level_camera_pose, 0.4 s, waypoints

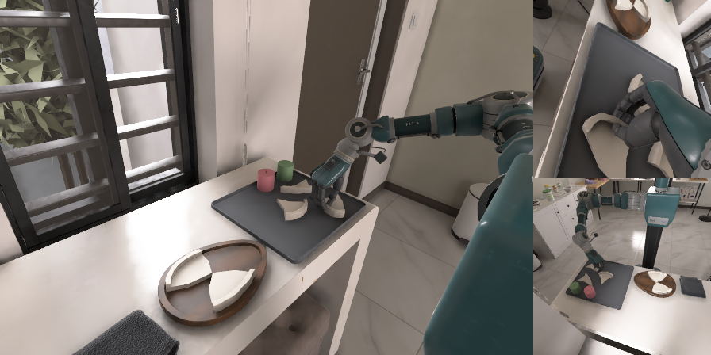R 200 484 723, 7 100 4, -88 8 -46, 5, tips 15 37 123, 23 57 125, 6 57 124, -10 41 60, -21 40 55. Base. Camera 514, 3 49 87, 100 -6 0
R550621431507600504412508454005t500500500i500500500m500500500r500500500l500500500 B500500500

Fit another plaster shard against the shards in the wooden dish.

R545610426506600504424507435000t502516494i498491497m500492496r500501496l500501497
